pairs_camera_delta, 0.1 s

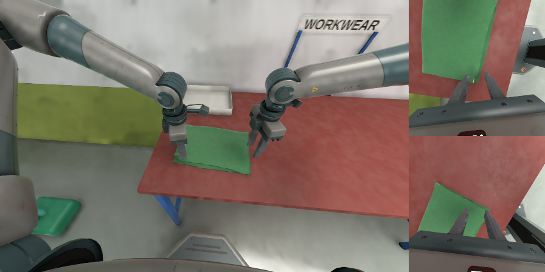R 192 51 532, -1 68 74, 16 73 -67, 46. L -84 54 536, 0 64 77, 17 76 -63, 46. Base. Head 5 47. Camera 521, 0 -68 -73

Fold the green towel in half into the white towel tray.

R: position x=+5 y=-31 z=+19 rotation rx=+0.0 ry=-6.4 rz=-6.4 | L: position x=+27 y=-5 z=-8 rotation rx=-1.0 ry=-6.2 rz=-6.6
